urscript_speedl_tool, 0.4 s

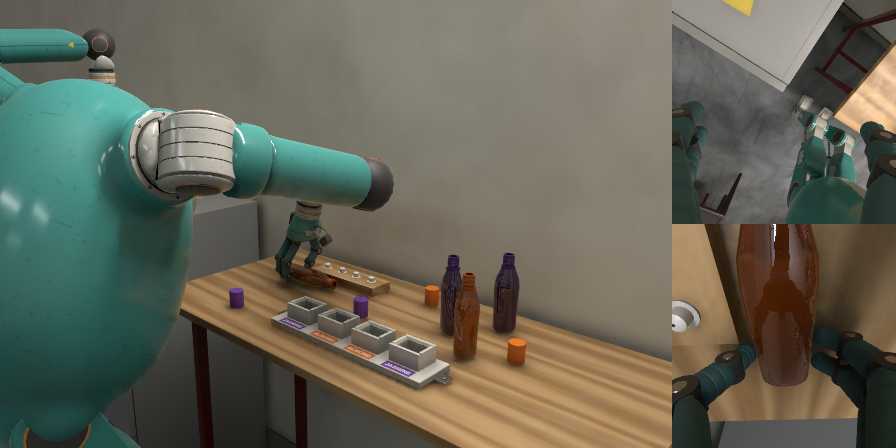R -93 481 1363, -19 97 18, -68 0 -74, 46, tips 0 -32 146, 12 33 146, -12 31 147. L -536 205 1443, -1 100 -1, 97 0 -25, 126, tips 0 75 145, 12 -74 147, -12 -74 147. Base. Camera 501, 0 26 97, 100 0 0

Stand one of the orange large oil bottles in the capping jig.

speedl(in_tool([0.000, 0.000, 0.000, 0.00, 0.00, 0.00]), a=5) # right
rq_move(206) # right
set_thumb([0.000, 0.034, -0.009]) # right
set_index([0.000, -0.021, -0.004]) # right
set_middle([0.000, -0.025, -0.007]) # right
speedl(in_tool([0.000, 0.000, 0.000, 0.00, 0.00, 0.00]), a=5) # left
rq_move(0) # left
set_thumb([0.000, 0.000, 0.000]) # left
set_index([0.000, 0.000, 0.000]) # left
set_middle([0.000, 0.000, 0.000]) # left
set_base([0.000, 0.000, 0.000])
